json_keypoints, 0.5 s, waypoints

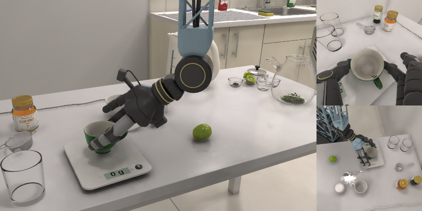R 39 679 827, -15 77 -62, 98 19 0, 76, tips 0 -56 176, 30 95 176, 0 43 178, -30 95 176. Camera -569 316 1202, 86 31 -40, 34 -94 1
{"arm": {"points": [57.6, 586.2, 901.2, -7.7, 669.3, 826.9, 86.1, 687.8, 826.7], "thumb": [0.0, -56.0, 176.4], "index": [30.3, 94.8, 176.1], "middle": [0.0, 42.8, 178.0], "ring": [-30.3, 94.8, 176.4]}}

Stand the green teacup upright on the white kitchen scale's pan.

{"arm": {"points": [57.7, 586.2, 895.9, -0.4, 670.6, 821.6, 79.1, 686.3, 821.4], "thumb": [0.0, -39.4, 175.2], "index": [30.3, 94.5, 176.2], "middle": [0.0, 19.1, 173.2], "ring": [-30.3, 94.9, 175.6]}}
